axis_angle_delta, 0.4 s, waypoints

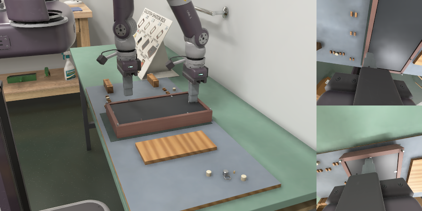R 533 -65 65, 0 1 -100, 1 -100 -1, 0. L 311 1 93, 0 0 -100, 1 -100 0, 0. Base. Camera 83 -977 524, 30 85 -44, 94 -33 0

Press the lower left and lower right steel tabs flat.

right position: -1.9 -0.7 2.4; rotation: 0.00 0.97 -0.24 0.2
left position: 0.1 0.0 0.0; rotation: 0.91 -0.35 -0.24 0.1
base: 0.0 0.0 0.0
